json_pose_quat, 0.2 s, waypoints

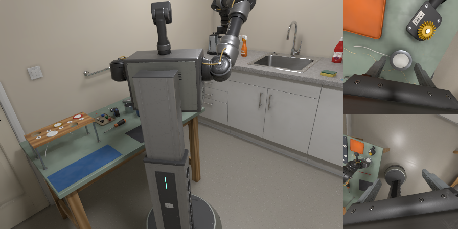R 564 -265 515, 0 0 -100, 0 -100 0, 110. L 582 93 38, 0 0 -100, -52 -86 0, 77. Base. Camera -1027 -333 870, 84 26 -47, 24 -97 -10
{"right": {"position": [0.564, -0.265, 0.515], "rotation": [0.000, 1.000, 0.000, 0.000], "gripper": 0.110}, "left": {"position": [0.582, 0.093, 0.038], "rotation": [0.000, 0.963, -0.268, 0.001], "gripper": 0.077}, "base": [0.000, 0.000, 0.000]}

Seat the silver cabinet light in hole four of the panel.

{"left": {"position": [0.583, 0.092, 0.027], "rotation": [0.001, 0.963, -0.268, 0.000], "gripper": 0.073}}
